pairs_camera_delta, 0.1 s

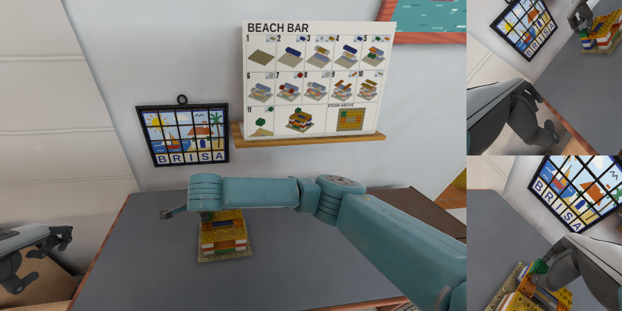R -84 177 524, -1 83 56, -12 -56 82, 14, tips 15 26 124, 15 66 125, 6 45 63. L -389 231 363, 0 83 56, -15 55 -82, 26, tips 16 -18 106, 17 -75 108, 6 -44 74. Base. Head -16 34. Camera 547, 0 -83 -56

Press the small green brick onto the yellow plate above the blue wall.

R: position x=+0 y=+2 z=+1 rotation rx=-0.2 ry=+0.1 rz=-0.2 grip=-3 thumb thumb_x=+0 thumb_y=+0 thumb_z=+0 index index_x=+0 index_y=+0 index_z=+0 middle middle_x=+0 middle_y=+0 middle_z=+1 | L: position x=+0 y=-1 z=+0 rotation rx=+0.0 ry=-0.1 rz=-0.1 grip=+1 thumb thumb_x=+0 thumb_y=+1 thumb_z=+0 index index_x=+0 index_y=+0 index_z=+0 middle middle_x=+0 middle_y=+0 middle_z=-1 | head pan=+0.1 tilt=+0.0
